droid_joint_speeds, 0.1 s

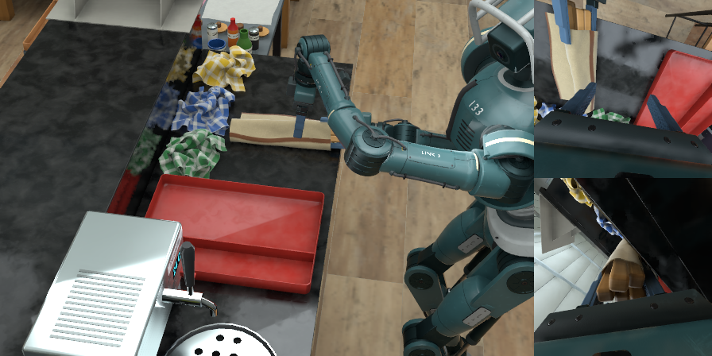R joints -6 7 -32 127 -49 -45 -16, 466 -102 42, 100 1 -5, -5 49 -87, 53. L joints 101 11 -81 73 92 -101 63, 520 16 163, 10 1 -99, 0 100 1, 90. Torso joints 414. Base. Camera 372 1545 1359, 11 -73 -67, -99 -16 1

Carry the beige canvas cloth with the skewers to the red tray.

[-0.10, -0.05, 0.12, 0.00, 0.03, 0.17, 0.28, 0.59, 0.00, 0.00, 0.00, 0.00, 0.00, 0.00, 0.00, 0.18, 0.000, 0.000, 0.000, 0.00]
